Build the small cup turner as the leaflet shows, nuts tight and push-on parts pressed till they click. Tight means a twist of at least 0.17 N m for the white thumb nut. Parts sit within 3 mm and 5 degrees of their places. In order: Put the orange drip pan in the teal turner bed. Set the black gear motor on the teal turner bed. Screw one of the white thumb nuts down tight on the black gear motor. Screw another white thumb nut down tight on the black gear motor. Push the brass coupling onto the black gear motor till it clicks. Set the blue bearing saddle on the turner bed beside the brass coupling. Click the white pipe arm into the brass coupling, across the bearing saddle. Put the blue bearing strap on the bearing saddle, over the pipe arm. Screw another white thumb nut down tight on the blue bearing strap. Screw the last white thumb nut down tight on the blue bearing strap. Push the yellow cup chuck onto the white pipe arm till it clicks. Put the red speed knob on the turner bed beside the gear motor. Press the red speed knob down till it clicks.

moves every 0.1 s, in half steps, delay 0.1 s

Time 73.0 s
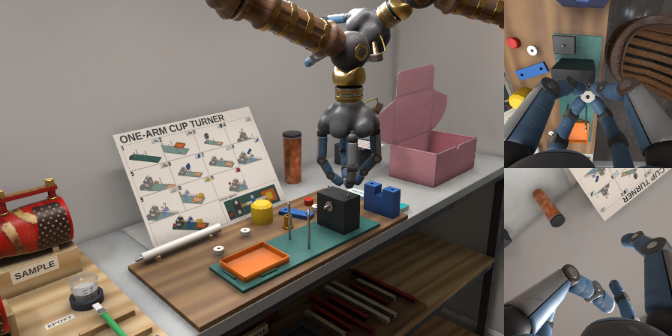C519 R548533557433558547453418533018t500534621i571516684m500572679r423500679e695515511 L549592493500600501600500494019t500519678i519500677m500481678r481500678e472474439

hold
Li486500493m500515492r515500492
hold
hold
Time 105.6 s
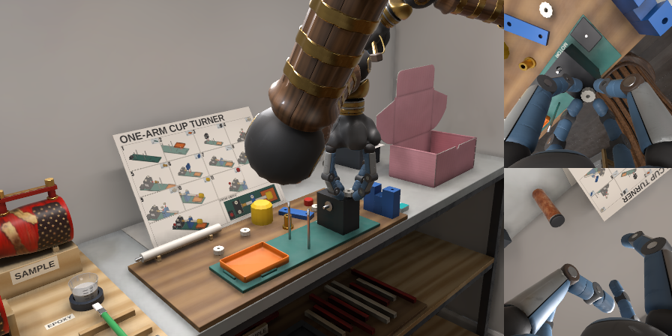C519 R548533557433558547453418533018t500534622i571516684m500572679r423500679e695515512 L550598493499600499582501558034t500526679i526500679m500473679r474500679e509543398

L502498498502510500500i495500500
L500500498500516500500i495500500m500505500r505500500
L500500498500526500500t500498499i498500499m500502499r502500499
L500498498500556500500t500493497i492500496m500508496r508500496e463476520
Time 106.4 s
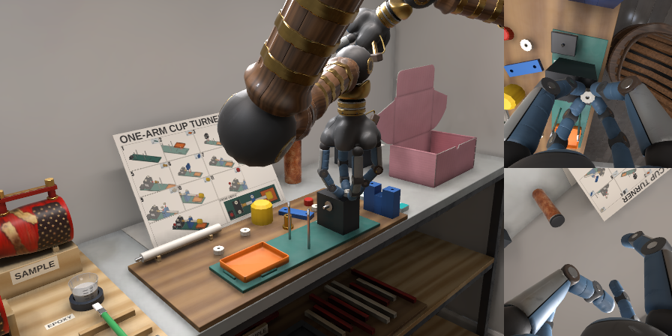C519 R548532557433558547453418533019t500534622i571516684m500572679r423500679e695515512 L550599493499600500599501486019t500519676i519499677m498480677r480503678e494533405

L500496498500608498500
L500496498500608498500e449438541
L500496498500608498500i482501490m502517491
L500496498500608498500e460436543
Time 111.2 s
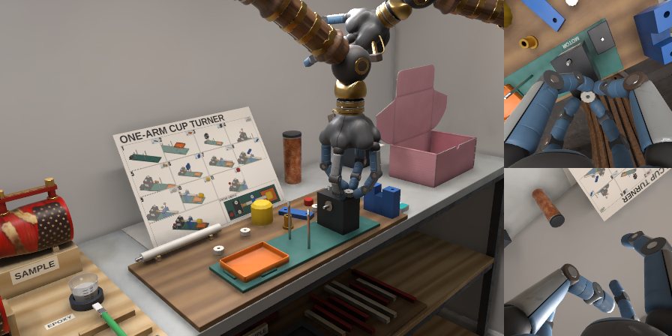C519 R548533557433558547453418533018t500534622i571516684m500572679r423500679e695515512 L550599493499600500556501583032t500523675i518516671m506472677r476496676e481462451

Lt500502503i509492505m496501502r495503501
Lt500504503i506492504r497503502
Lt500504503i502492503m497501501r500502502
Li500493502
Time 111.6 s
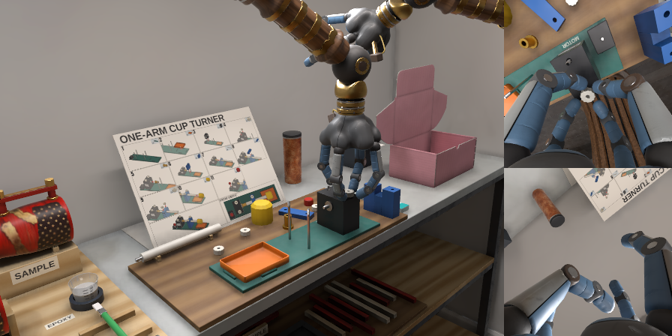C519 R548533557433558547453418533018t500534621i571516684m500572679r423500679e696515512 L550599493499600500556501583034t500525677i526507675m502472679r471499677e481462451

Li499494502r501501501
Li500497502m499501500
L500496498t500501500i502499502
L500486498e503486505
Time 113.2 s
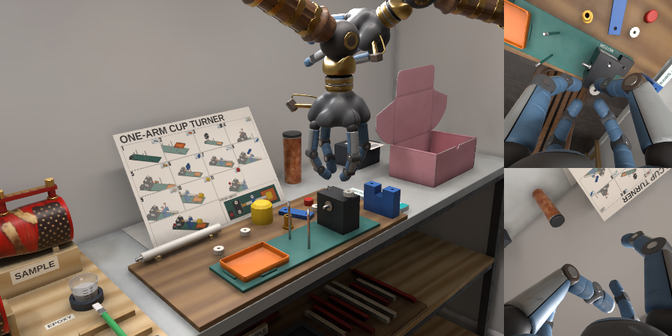C519 R548532557433558547453418533018t500534621i571516684m500572679r423500679e696515511 L542586491499600500455499589035t500528679i527500679m500473679r472500679e468461439

L463498489500430500500e472520463
L459502488500430500500e474520463
L456504487500430500500e473520461
L454504487500430500500e473522457
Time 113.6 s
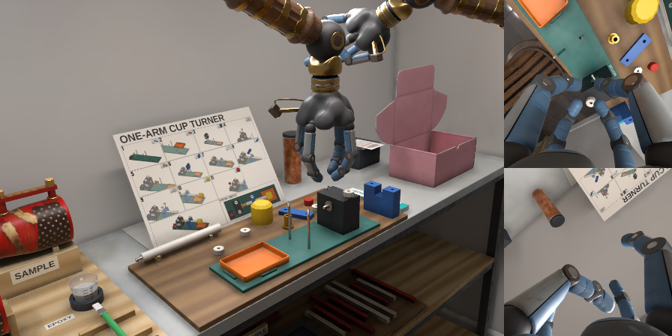C519 R548532557433558547453418533018t500534622i571516684m500572679r423500679e696515511 L534586489499600500420500560035t500528679i527500679m500473679r472500679e464464433

L454504487500430500500e475524456
L452506485500430502500e476526454
L450510484500430502500e478526453
L450512486502430500500e480526453
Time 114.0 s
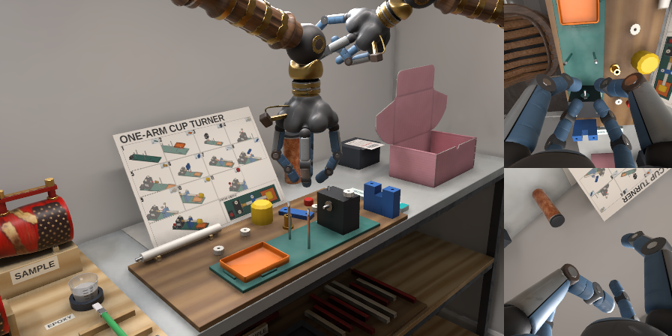C519 R548532557433558547453418533018t500534622i571516684m500572679r423500679e696515511 L523587487499600499400499503035t500528679i527500679m500473679r472500679e456470420

L448512486502430500500
L448512484500430500500
L448512484500430502500
L450516484500430502500e489528455
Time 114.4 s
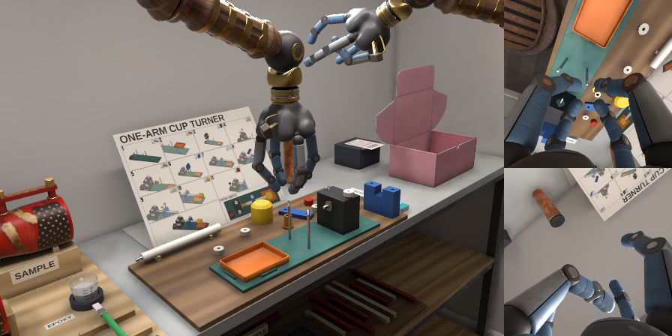C519 R548532557433558547453418533018t500534621i571516684m500572679r423500679e696515511 L511590484500600500412500452035t500528679i527500679m500473679r472500679e452477409

L448518486500430500500e491528457
L448518486500430500500e495532456
L450518486502430502500e497534456
L450520486502432502500e499534457
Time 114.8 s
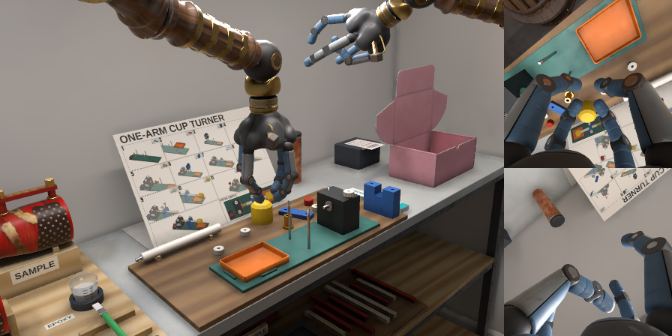C519 R548532557433558547453418533019t500534622i571516684m500572679r423500679e696515511 L500594482500600499450499414035t500528679i527500679m500473679r472500679e451483398

L448522484500434500500e502536459
L439530482500446500500e502530461
L431540482500462500500e501524465
L427552482500480502500
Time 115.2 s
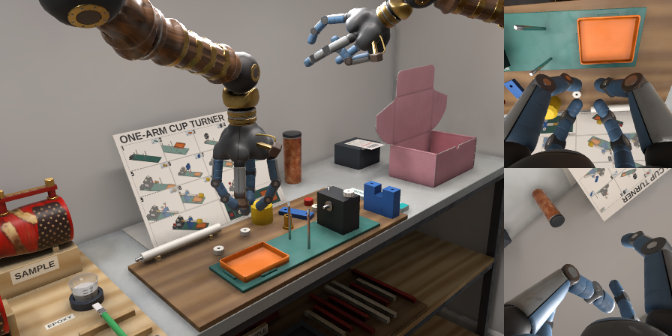C519 R548532557433558547453418533018t500534621i571516684m500572679r423500679e696515511 L490599479500600499489499401035t500528679i527500679m500473679r472500679e451488391

L431562482500492502500
L450554486
L471536490
L491518494
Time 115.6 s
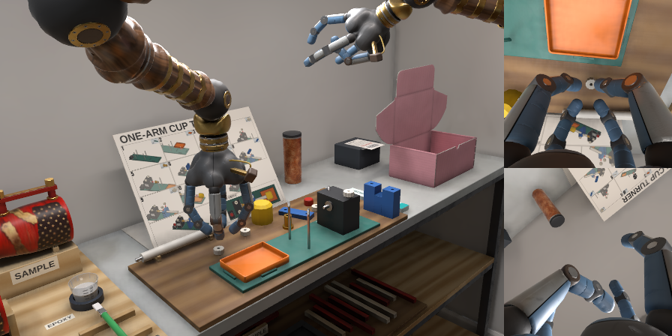C519 R548532557433558547453418533019t500534622i571516684m500572679r423500679e696515511 L475611476500600499499499400035t500528679i527500679m500473679r472500679e452494386

L497504496
hold
hold
hold
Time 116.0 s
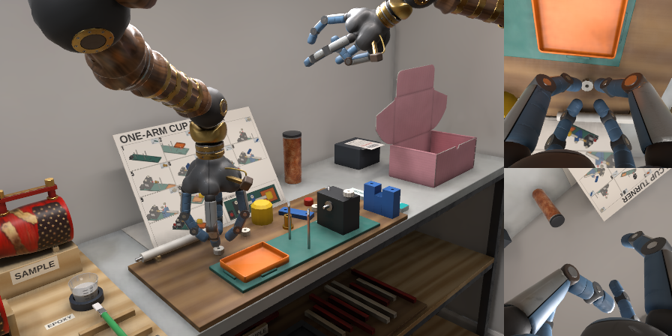C519 R548532557433558547453418533018t500534621i571516684m500572679r423500679e696515511 L474614475499600499498499400035t500528679i527500679m500473679r472500679e452495386

hold
L500498500
hold
hold
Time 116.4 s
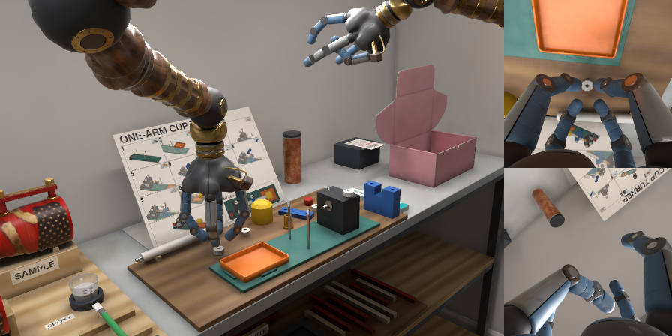C519 R548532557433558547453418533018t500534621i571516684m500572679r423500679e696515511 L474614476499600499498499400035t500528679i527500679m500473679r472500679e452495386

hold
hold
hold
L502508498502500500500
L504520497
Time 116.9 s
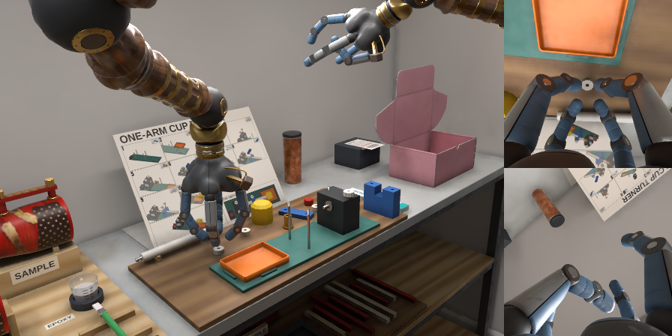C519 R548532557433558547453418533019t500534622i571516684m500572679r423500679e696515511 L474614476499600499498499400035t500528679i527500679m500473679r472500679e452495386

L504530497e510514510
L502534498e511514514
L502526498500500498500
L502514498
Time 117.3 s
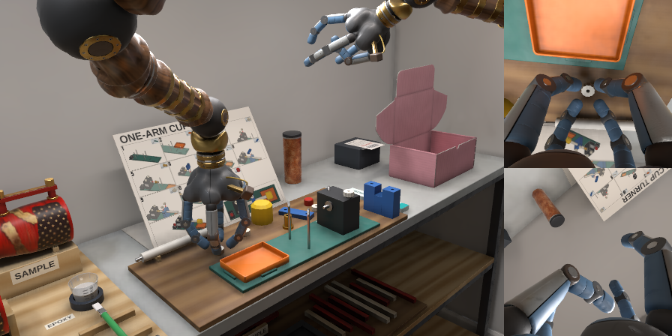C519 R548532557433558547453418533018t500534621i571516684m500572679r423500679e696515511 L474621476500600500498500400035t500528679i527500679m500473679r472500679e454498387

L500504498
hold
hold
Lt500497500i497500500m500502500r502500500
Lt500495500i495500500m500504500r504500500
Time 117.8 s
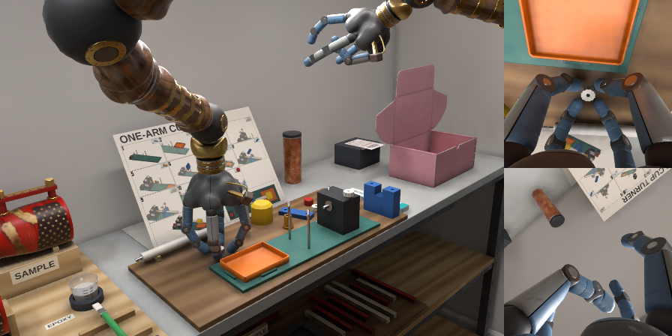C519 R548532557433558547453418533018t500534622i571516684m500572679r423500679e696515511 L474622476500600500498500400035t500528679i527500679m500473679r472500679e455499387

Li495500500m500504500r504500500
Lt500495500i495500500m500505500r505500500
Lt500499500i499500500m500501500r502500500
Lt500496498i494500497m500506497r506500497
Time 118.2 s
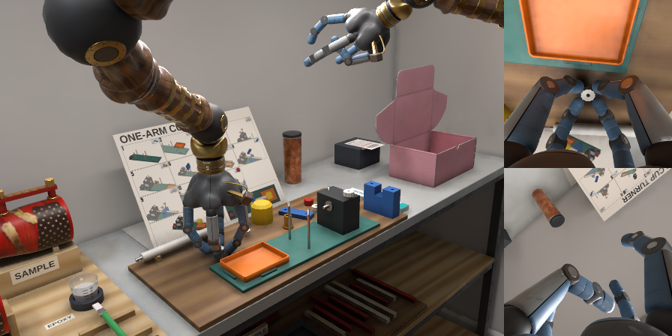C519 R548532557433558547453418533018t500534622i571516684m500572679r423500679e696515511 L474622476500600500498500400024t500521679i522500679m500478679r477500679e455499387

Lt500499500i499500500m500502500r502500500
Lt500496498i494500497m500506497r505500497
Lt500491496i486500493m500513494r513500494
Lt500486492i480500488m500520488r519500489
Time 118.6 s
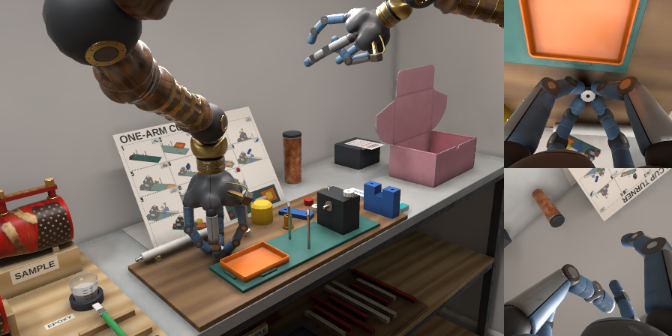C519 R548532557433558547453418533018t500534621i571516684m500572679r423500679e696515511 L474622476500600500498500400022t500520678i520500678m500479678r479500678e455499387

Lt500488493i481500489m500518490r518500490
Li483500490m500517491r516500491
Lt500489494
Lm500517490r517500491
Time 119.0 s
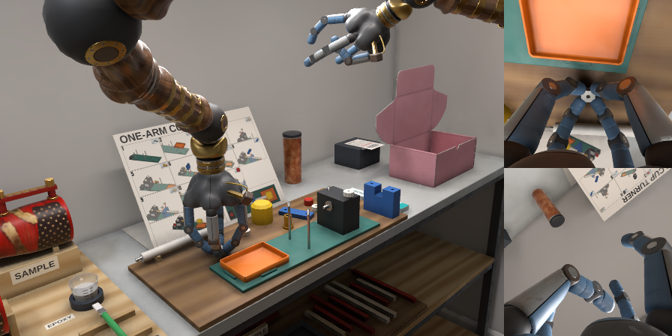C519 R548532557433558547453418533019t500534622i571516684m500572679r423500679e696515511 L474622476500600500498500400019t500519677i519500677m500481678r480500677e455499387

hold
L502498498
L502490498
L502480498500496500500
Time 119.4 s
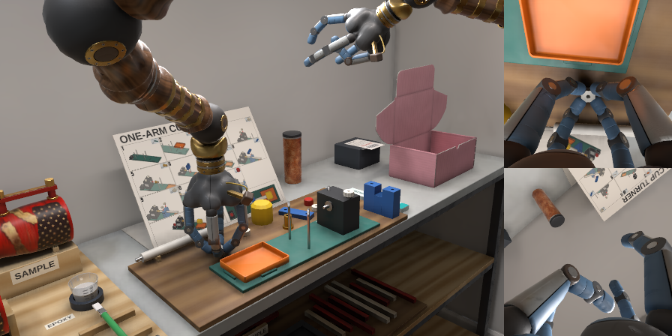C519 R548532557433558547453418533018t500534621i571516684m500572679r423500679e696515511 L474622476500600500498500400019t500519678i519500677m500481677r480500677e454498387

L504466499502488500500
L509454502502476500500
L522442510500458500500e496494501
L540438516498444500500e502500510
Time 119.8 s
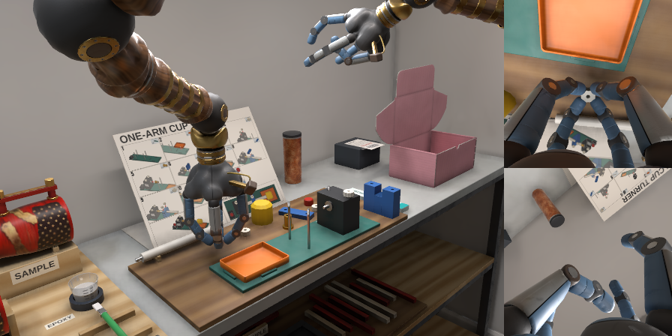C519 R548532557433558547453418533019t500534622i571516684m500572679r423500679e696515511 L475615476500600501508501400019t500519678i519500677m500481677r480500677e453497385

L560440524498436500500i484501491m501516491r516500491e510512518
L574442532500434500500e518520527
L585444537500436500500e524526538
L592448540500438500500e530530547
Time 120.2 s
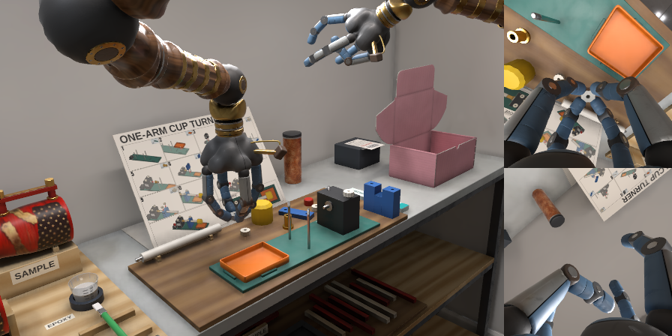C519 R548532557433558547453418533018t500534621i571516684m500572679r423500679e696515511 L487602481500600500551500414019t500519678i519500677m500481677r480500677e455499387

L596454541500440500500e536532556
L599458543500440500500e543534559
L599464543500440500500e548534564
L601470542500440500500e554536564
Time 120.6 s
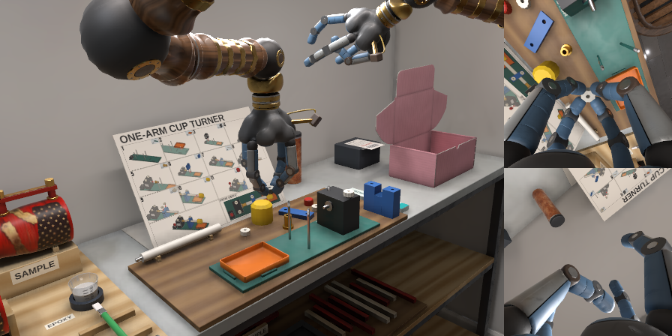C519 R548532557433558547453418533018t500534621i571516684m500572679r423500679e696515511 L510590492500600500587500451019t500519678i519500677m500481677r480500677e465507401

L598478541500438500500e560538561
L594486538502434500500e563538556
L580496532502432502500e563538546
L567508527502434502500e563538536
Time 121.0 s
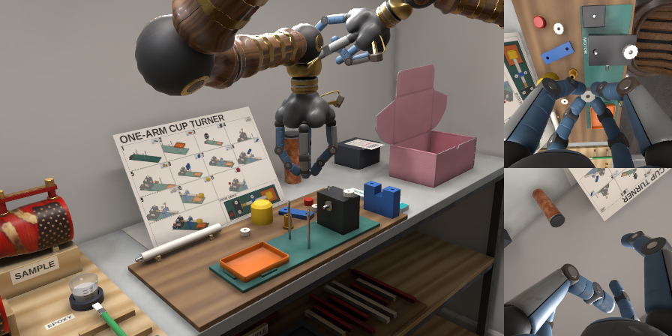C519 R548533557433558547453418533018t500534622i571516684m500572679r423500679e696515512 L531586501500600500600500498019t500519678i519500677m500481677r480500677e478515413

L549520518502440500500e553536522
L531528510502448500500e543532510
L515526505502466500500
L504520501502482500500
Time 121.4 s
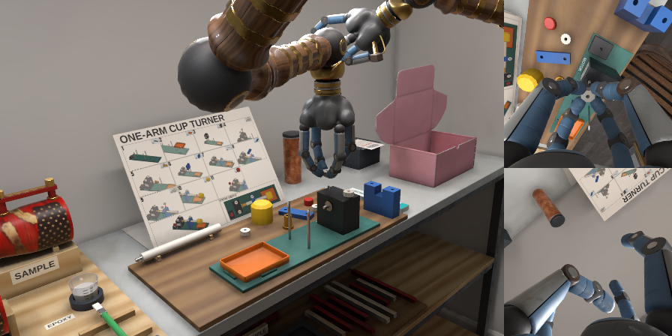C519 R548533557433558547453418533018t500534621i571516684m500572679r423500679e695515512 L540591505499600499593501536019t500519678i519500677m500481677r480500677e486521416

L500510498
hold
hold
hold
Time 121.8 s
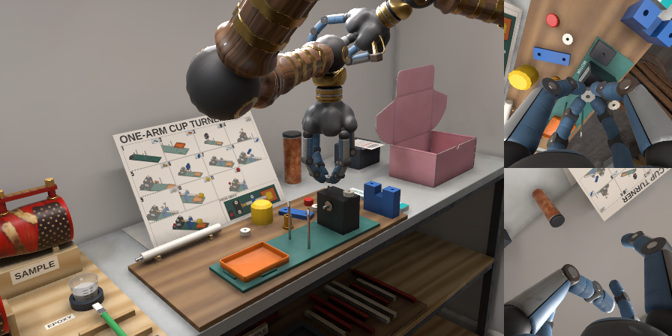C519 R548532557433558547453418533019t500534622i571516684m500572679r423500679e696515512 L540593506500600500590500544019t500519678i519500677m500481677r480500677e488523415

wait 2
L499498496
hold
L499498496
hold
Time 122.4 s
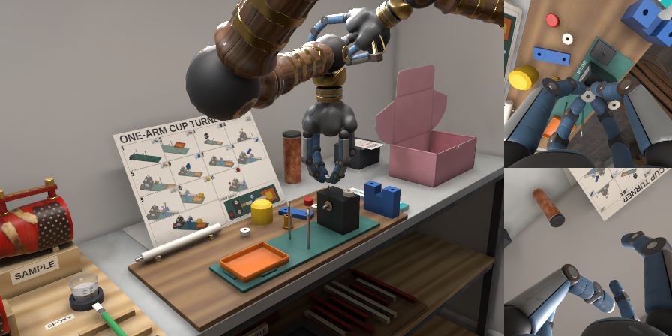C519 R548533557433558547453418533019t500534622i571516684m500572679r423500679e696515512 L540593505500600500590500544019t500519678i519500677m500481677r480500677e488523415

hold
L499504496500498500500
L499510494
L499510496
L497506496
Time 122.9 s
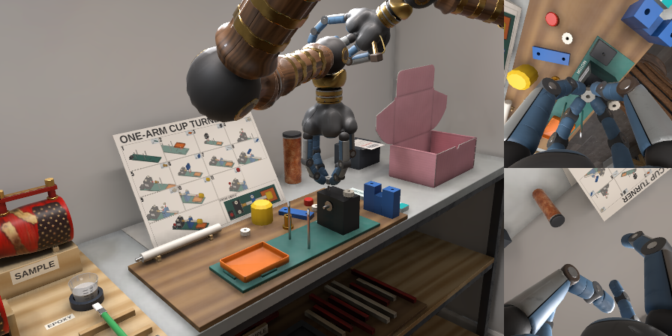C519 R548533557433558547453418533018t500534621i571516684m500572679r423500679e696515512 L540595505500600500590501544019t500519678i519500677m500481677r480500677e489524414

L498506498
L500508498
L500506498
L500506498500508500500
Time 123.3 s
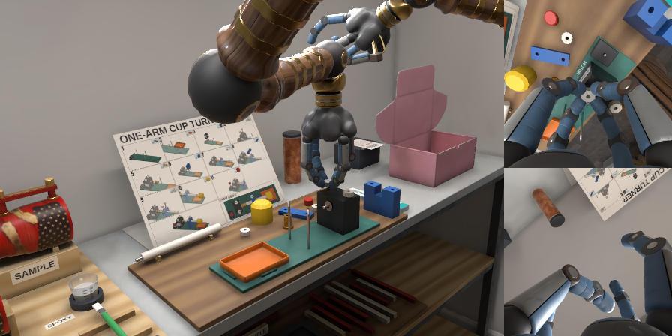C519 R548533557433558547453418533018t500534622i571516684m500572679r423500679e696515512 L540597505500600499590501544019t500519678i519500677m500481677r480500677e489525414

L500504498500544500500t500491495i487500493m500513493r513500493e483476516
L500500498502582500500m500514493
L500500498500600500500t500489494i485500492m501516491r516500491e465450528
L500500498500604500500i484500491m501517490
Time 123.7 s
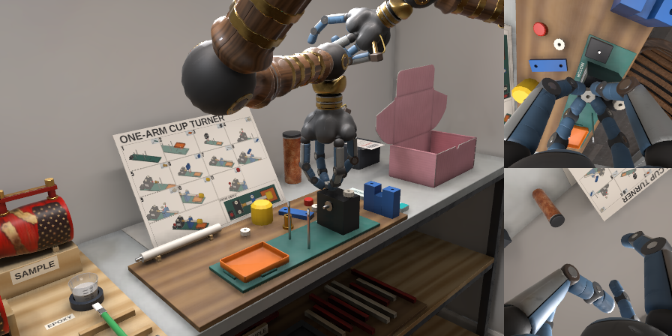C519 R548532557433558547453418533018t500534621i571516684m500572679r423500679e696515512 L540598505499600500600501505019t500519678i519500677m499481677r480500677e484518418

L500500498500606500500r517499491e472446532
L498498498500606500500
L498500498498604498500e478448531
L498498498498604498500
